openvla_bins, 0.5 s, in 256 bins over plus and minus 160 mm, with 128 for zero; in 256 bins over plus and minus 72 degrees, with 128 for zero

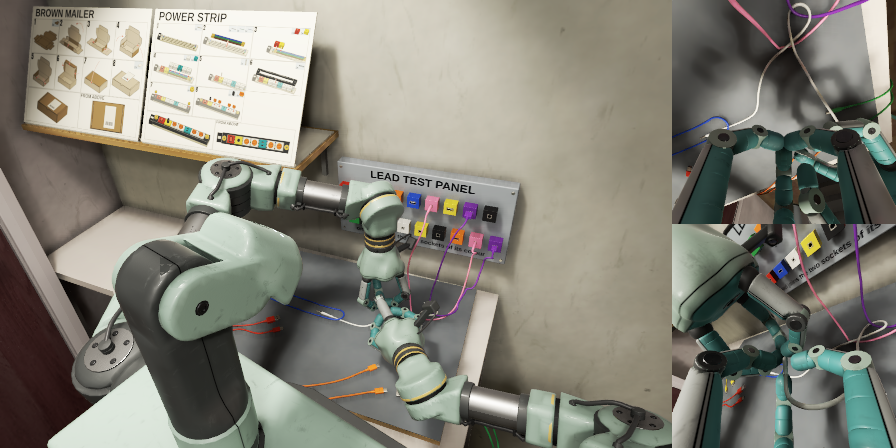R 100 176 941, -18 -38 91, 42 81 42, 18, tips 0 -18 133, 15 9 133, -15 8 132. L 97 171 964, 8 87 49, 93 11 -34, 1, tips 0 8 132, 7 -4 132, -7 -4 132. Base. Camera 799, -6 -83 -56

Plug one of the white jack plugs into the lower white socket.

128 128 129 128 128 128 18 128 132 128 124 126 128 131 126 128 128 128 128 128 128 128 0 128 128 128 128 128 128 128 128 128 128 128 128
